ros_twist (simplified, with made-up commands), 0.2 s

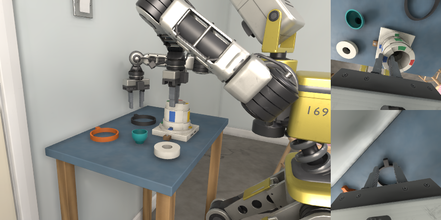R 587 -153 60, 0 0 -100, -52 -85 0, 40. L 357 -33 127, 0 -1 -100, -3 -100 1, 18. Base. Camera 45 754 333, 39 -88 -27, -91 -41 4

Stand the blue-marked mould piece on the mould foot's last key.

right_twist: {linear: {x: 0.000, y: 0.000, z: 0.000}, angular: {x: 0.00, y: 0.00, z: 0.00}}
right_gripper: {position: 0.040}
left_twist: {linear: {x: 0.001, y: -0.001, z: -0.020}, angular: {x: 0.00, y: 0.00, z: 0.00}}
left_gripper: {position: 0.000}
cmd_vel: {linear: {x: 0.000, y: 0.000}, angular: {z: 0.00}}
